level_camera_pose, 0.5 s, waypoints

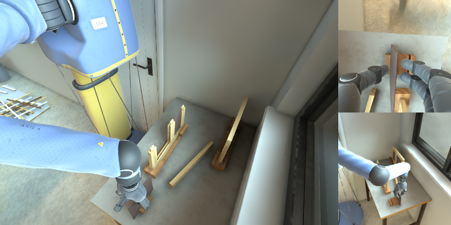R -128 767 242, -5 100 3, -86 -6 50, 24, tips 0 -24 177, 15 23 178, -15 22 178. Base. Camera 929, 1 72 69, 100 -2 0
R468692311495600503414494550024t500500500i500500500m500500500 B500500500

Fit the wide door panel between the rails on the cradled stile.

R468692310495600503414494551007t500510500i500491500m500491500
